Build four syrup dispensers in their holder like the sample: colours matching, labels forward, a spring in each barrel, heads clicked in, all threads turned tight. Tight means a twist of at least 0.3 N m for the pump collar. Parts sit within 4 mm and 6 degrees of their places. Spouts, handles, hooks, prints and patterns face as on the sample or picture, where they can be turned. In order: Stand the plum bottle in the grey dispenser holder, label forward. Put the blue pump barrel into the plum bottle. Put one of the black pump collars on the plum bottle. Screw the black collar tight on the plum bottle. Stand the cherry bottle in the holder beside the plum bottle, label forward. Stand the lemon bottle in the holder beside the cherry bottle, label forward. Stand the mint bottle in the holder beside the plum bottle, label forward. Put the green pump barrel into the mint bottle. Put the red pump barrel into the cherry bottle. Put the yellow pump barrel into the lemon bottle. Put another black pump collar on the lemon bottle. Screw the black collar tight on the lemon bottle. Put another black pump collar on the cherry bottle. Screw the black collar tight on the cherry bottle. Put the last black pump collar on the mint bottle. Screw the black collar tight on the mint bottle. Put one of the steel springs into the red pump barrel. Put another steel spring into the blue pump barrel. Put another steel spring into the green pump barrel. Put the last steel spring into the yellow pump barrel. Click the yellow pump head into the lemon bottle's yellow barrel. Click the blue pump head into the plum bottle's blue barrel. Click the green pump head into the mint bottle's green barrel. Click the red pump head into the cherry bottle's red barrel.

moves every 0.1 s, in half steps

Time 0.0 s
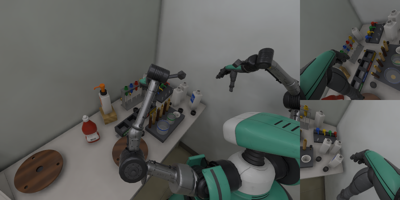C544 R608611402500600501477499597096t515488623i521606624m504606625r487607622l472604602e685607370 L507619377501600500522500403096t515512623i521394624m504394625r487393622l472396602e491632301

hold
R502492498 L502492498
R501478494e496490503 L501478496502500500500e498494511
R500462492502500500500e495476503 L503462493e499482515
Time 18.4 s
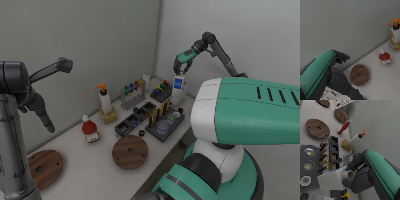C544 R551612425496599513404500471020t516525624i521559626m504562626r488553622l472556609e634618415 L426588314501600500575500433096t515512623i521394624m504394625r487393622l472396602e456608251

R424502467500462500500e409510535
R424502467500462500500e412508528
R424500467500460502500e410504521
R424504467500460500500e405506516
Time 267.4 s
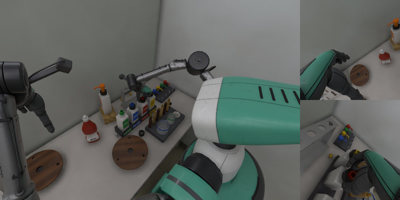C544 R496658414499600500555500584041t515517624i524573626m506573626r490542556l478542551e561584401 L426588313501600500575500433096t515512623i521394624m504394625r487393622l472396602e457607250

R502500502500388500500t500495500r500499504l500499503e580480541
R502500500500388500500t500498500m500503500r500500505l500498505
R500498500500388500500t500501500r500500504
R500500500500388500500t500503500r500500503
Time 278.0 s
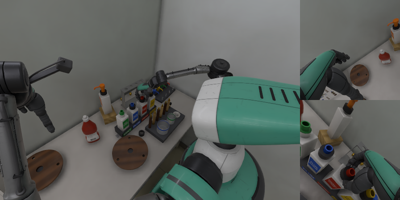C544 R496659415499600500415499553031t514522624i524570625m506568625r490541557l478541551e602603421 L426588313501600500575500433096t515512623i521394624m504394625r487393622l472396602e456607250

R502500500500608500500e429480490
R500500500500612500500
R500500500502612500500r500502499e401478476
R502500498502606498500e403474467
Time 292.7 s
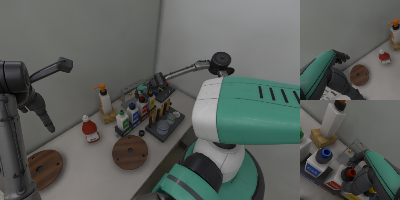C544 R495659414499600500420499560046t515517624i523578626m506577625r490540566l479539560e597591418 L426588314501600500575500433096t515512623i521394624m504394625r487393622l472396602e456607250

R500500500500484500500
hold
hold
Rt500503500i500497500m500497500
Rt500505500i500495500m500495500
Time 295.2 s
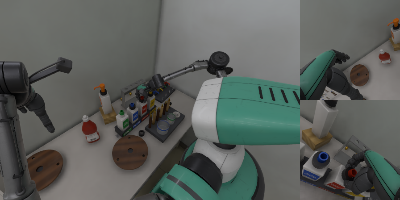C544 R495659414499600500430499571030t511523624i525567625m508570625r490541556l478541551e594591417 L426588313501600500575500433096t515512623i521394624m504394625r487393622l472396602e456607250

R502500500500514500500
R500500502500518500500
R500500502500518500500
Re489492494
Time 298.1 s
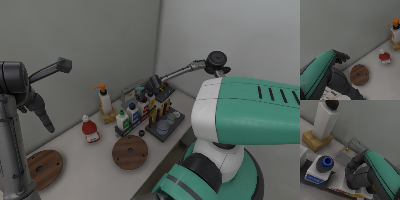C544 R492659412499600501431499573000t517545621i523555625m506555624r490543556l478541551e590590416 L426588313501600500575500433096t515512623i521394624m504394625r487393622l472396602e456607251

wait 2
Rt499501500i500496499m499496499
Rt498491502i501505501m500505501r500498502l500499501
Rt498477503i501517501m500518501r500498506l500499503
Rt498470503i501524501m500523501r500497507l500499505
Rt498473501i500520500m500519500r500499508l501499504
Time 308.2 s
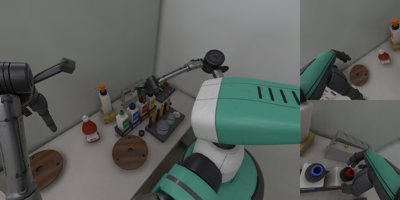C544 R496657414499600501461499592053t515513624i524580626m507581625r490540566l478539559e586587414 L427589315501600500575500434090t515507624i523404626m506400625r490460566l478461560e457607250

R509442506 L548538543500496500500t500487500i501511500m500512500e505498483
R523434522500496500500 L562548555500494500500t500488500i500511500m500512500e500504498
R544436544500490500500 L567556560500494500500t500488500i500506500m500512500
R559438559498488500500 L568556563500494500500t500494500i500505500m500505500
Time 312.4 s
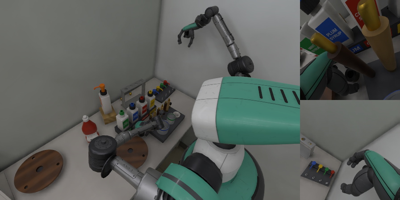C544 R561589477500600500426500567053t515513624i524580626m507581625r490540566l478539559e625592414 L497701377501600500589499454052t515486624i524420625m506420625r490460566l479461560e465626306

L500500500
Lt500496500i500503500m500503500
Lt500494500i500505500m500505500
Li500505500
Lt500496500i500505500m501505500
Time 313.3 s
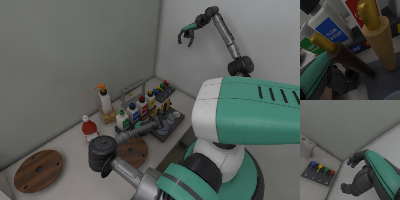C544 R561589477500600500426500567053t515513624i524580626m507581625r490540566l478539559e625592414 L497701377501600500589499454035t515479625i524430626m506429626r490460566l479461560e465626306

Lt500499500i500501500m500501500
Lt500494499i500501499m500503499r500500499l500500499
Lt501488498i499503499m500505498r500500497l501500497
Lt500491498
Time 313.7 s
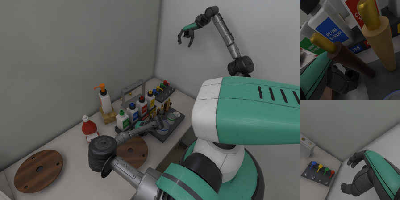C544 R561589477500600500426500567053t515513624i524580626m507581625r490540566l478539559e625592414 L497701377501600500589499454034t515479624i524430625m506430625r490460565l479461559e465626306

L500496500t500491499r500500497l501499497
L500484500i500505499m500505499r500500497l501500497
L500464500r500500497l500500498e498478498
L500436500t500491498r500500497l500500498e495462495
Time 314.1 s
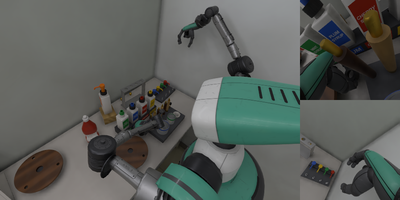C544 R561589477500600500426500567053t515513624i524580626m507581625r490540566l478539559e625592414 L497698377501600500589499454033t515478625i524431625m506430625r490460561l479461555e464624306

L500412500r500500497l500500498e494454491
L500398500t501490498l500499498e494452489
L500392498t501489498i499505499m500506498r500499498l500499498e498450490
L500392498t501488498e498452488
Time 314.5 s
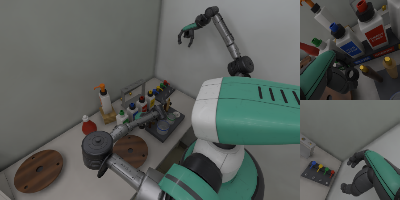C544 R561590477500600500426500567053t515513624i524580626m507581625r490540566l478539559e625592414 L497678377501600500589500454033t515478624i524431625m506430625r490460558l479460553e463614304

L500390500r500499498l500499499e502448489
L496392501498496500500r500499499l500499499
L488394502498490500500
L474418503500480500500r499499499e507462496
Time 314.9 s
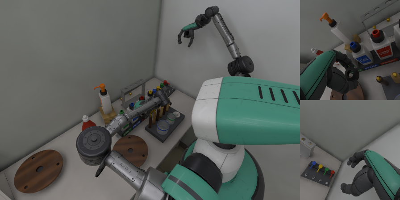C544 R561589477500600500426500567053t515513624i524580626m507581625r490540566l478539559e625592414 L496655377500600500590499457033t516478624i524431625m506430625r490459557l478459551e464604302

L458442505500468500500e514446497
L448462505500462500500e520438496
L448474505500462500500e522442498
L448484505500462500500e519462504
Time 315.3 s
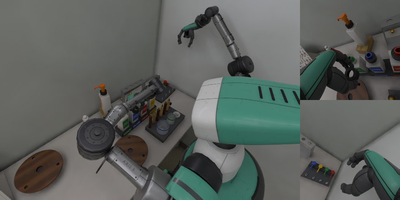C544 R561590477500600500426500567053t515513624i524580626m507581625r490540566l478539559e625592414 L486646379501600500598499481033t516478624i524431625m506430625r490458556l478458551e467592301

L448488507500462502500e517478511
L448494505500462502500e517480511
L448498505500462500500e519478510
L448498505500462500500e519482514
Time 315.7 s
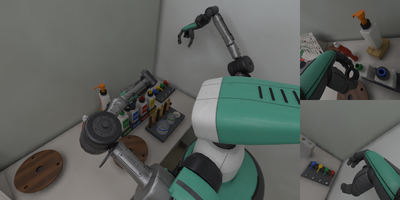C544 R561589477500600500426500567053t515513624i524580626m507581625r490540566l478539559e625592414 L475644380501600500600499509033t516478624i524431625m506430625r490458556l478458551e471587303

L452500506500464502500e518490519
L462506504500472502500e511498516
L476516501500482500500e504506511
L488514500500492500500
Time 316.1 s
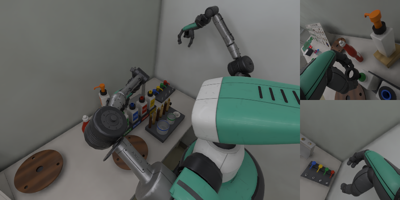C544 R561589477500600500426500567053t515513624i524580626m507581625r490540566l478539559e625592414 L467646381501600500596499530033t516478624i524431625m506430625r490458556l478458551e473587306

hold
hold
hold
hold
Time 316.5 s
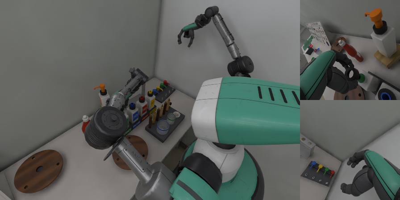C544 R561589477500600500426500567053t515513624i524580626m507581625r490540566l478539559e625592414 L467646381501600500595500530033t516478624i524431625m506430625r490458556l478458551e473587306

hold
L502508502
L505518505
L505526505
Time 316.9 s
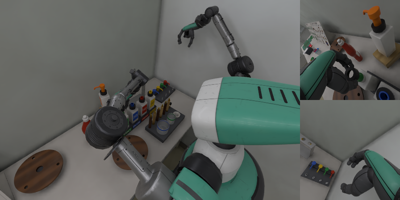C544 R561589477500600500426500567053t515513624i524580626m507581625r490540566l478539559e625592414 L467649382501600500595500530033t516478624i524431625m506430625r490458556l478458551e473588307

L503530504
L500530500
L500526498
L500520500
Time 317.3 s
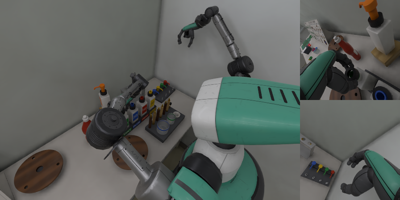C544 R561589477500600500426500567053t515513624i524580626m507581625r490540566l478539559e625592414 L467655382500600500595500530033t516478624i524431625m506430625r490458556l478458551e473591308

L500514500
L500510500
L500506500
L500506500
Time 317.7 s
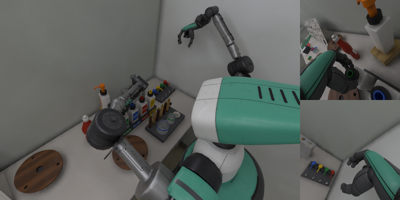C544 R561589477500600500426500567053t515513624i524580626m507581625r490540566l478539559e625592414 L467657382501600500595500530033t516478624i524431625m506430625r490458556l478458551e472592309

L500504498
L500504498
hold
hold
L500500500500526500500t501486497i499507499r500499500
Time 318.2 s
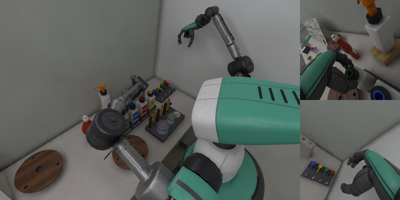C544 R561589477500600500426500567053t515513624i524580626m507581625r490540566l478539559e625592414 L467658382501600500595500530033t516478624i524431625m506430625r490458556l478458551e472592309

L500502500500556498500t501484496m500507498e479486459
L500502498500582498500i499508498
L500502498500598500500
L500502498500604500500t500484496e459502410
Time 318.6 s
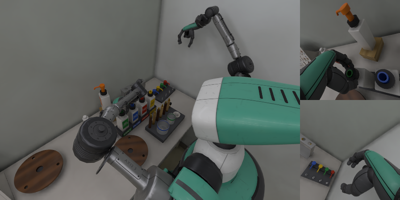C544 R561589477500600500426500567053t515513624i524580626m507581625r490540566l478539559e625592414 L467658382501600500597499477032t516478624i524431625m506430625r490457556l478458551e466591297

L500502500500604500500
L500502500502604500500
L500502500502604498500e470534424
L500502498502600498500
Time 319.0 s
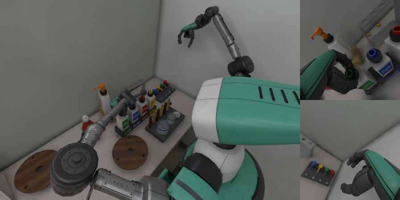C544 R561589477500600500426500567053t515513624i524580626m507581625r490540566l478539559e625592414 L468658382501600499555499416032t516478624i524431625m506430625r490457556l478458551e459595280

L498502500502594500500
L498502500502590500500
L498502502500588500500
L498502502500590498500t499484496
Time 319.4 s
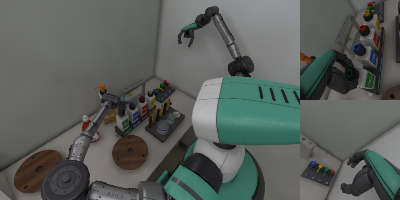C544 R561589477500600500426500567053t515513624i524580626m507581625r490540566l478539559e625592414 L468658382500600500492500400032t516478624i524431625m506430625r490457556l478458551e455604275

L498502500500594498500
L500502500502598498500
L500502502500602498500
L500502502500606498500
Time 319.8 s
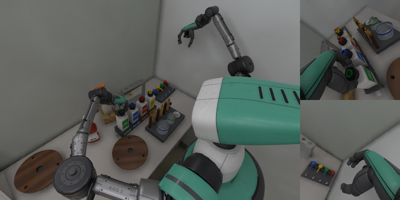C544 R561589477500600501426500567053t515513624i524580626m507581625r490540566l478539559e625592414 L467658382500600500429500429032t516477624i524431625m506430625r490457556l478458551e456614285

L500502502500606498500
L502502500500606498500e547498609
L502502500498606500500
L502502500498598500500
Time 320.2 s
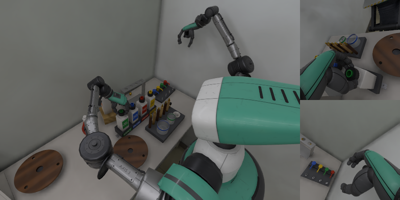C544 R561589477500600501426500567053t515513624i524580626m507581625r490540566l478539559e625592413 L467658382501600501400501498032t516477624i524431625m506430625r490457556l478458551e465615307

L504500501498574500500
L502500502498550500500t498485496
L502502500498540500500e541478542
L500500500498528502500
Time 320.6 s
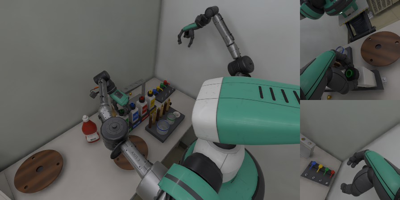C544 R561589477500600501426500567053t515513624i524580626m507581625r490540566l478539559e625592414 L467658382502600500408501540032t516477624i524431625m506430625r490457556l478458551e476613320

L498498500500514502500
L500500500500504500500
hold
Lt499485497i499507499
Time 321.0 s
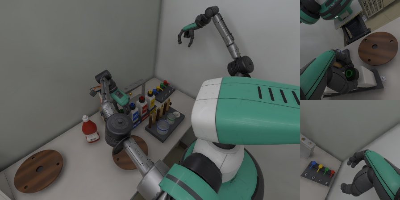C544 R561589477500600500426500567053t515513624i524580626m507581625r490540566l478539559e625592414 L467658382501600500411501546032t515477624i524431625m506430625r490457556l478458551e477612321

L500500500500498500500t500493499i500503499m500503499
L500500502500494500500t501500500i500500499m500501500e499492496
L500500502500476500500t500501500i500499500m500499500
L500500500500450502500t500501500i500498500m500498500
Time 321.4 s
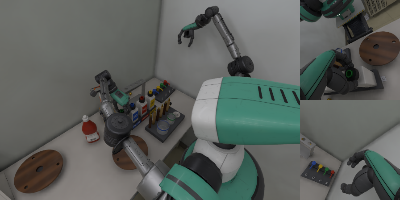C544 R561589477500600500426500567053t515513624i524580626m507581625r490540566l478539559e625592414 L467658382501600500409501542034t516479624i524430625m506429625r490457556l478458551e476611320

L500502498500426500500t500502500i500498501m500498500
L498500498500406500500t500503500i500497500m500497500e432486398
L500498498502396500500t500504500i499495500m500495500r500501504l500501503
L502496498502392500500i499495500e448476386
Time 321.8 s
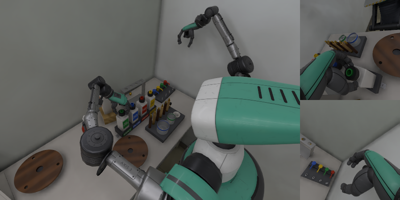C544 R561589477500600500426500567053t515513624i524580626m507581625r490540566l478539559e625592414 L467659382499600499403499477042t515482624i524425625m506425625r490458557l478459552e462608301

L502496500502392500500i500497500r500503504l501503504
L502498500502392500500r500501505l501501504e480458404
L500498500502396500500r500501505l501501504
L500496500504400499500r500499503
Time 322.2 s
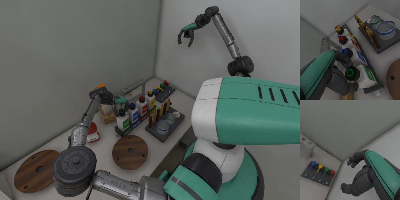C544 R561589477500600500426500567053t515513624i524580626m507581625r490540566l478539559e625592414 L467658382500600499447499415046t515484624i524422625m506423625r490460564l479461557e457600282

L500498500504408499500r500500502l500500502e524418467
L502498500502414500500
L502496502500418500500r500500501
L500496502500420502500
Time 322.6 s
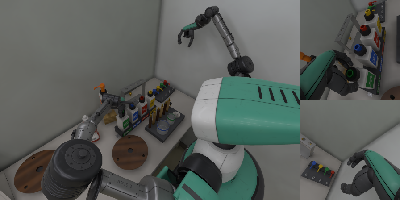C544 R561589477500600500426500567053t515513624i524580626m507581625r490540566l478539559e625592414 L468658382501600500508500400046t515484624i524422625m506423625r490460566l478461559e465581279

L498498500500420502500e566422542
L500498500500420500500e540462537
L500498502500410500500e510502539
L498500502502398500500e494530550
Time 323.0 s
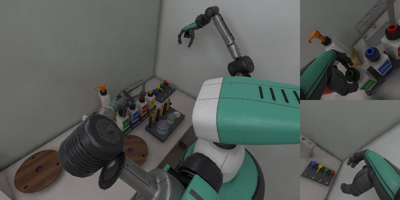C544 R561589477500600500426500567053t515513624i524580626m507581625r490540566l478539559e625592414 L468658382501600500555499417046t515484624i524422625m506423625r490460566l478461559e474572287

L498498502502392500500
L500498502500394500500e516526576
L505498503500406500500e505544573
L504502499500422500500e491558557
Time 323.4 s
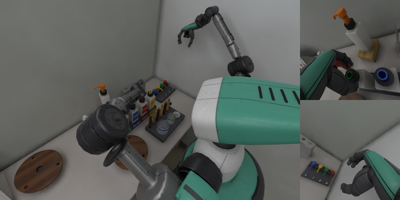C544 R561589477500600501426500567053t515513624i524580626m507581625r490540566l478539559e625592414 L468658383501600501599500485046t515484624i524422625m506423625r490460566l478461559e475579300

L502502498498452500500
hold
hold
hold
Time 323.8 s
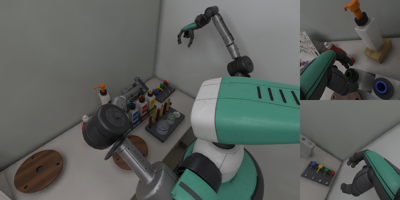C544 R561589477500600500426500567053t515513624i524580626m507581625r490540566l478539559e625592414 L467658383500600500600500506046t515484624i524422625m506423625r490460566l478461559e475583305

hold
hold
Lt500495500i500505500m500505500e489512496
L500500500500502498500
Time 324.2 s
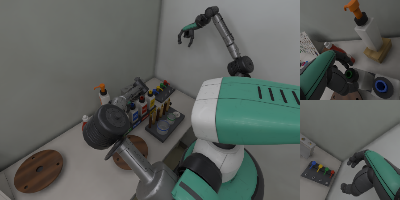C544 R561589477500600500426500567053t515513624i524580626m507581625r490540566l478539559e625592414 L468658383500600500600500506044t515483624i524423625m506424625r490460566l478461559e474584305

L500500500500504498500i500505500m500505500e489512494
L500500500500504500500t500496500i500505500m500505500e489514494
L500500498500504500500i500505500m500505500
L500498500500508500500t500501500i500505500m500501500
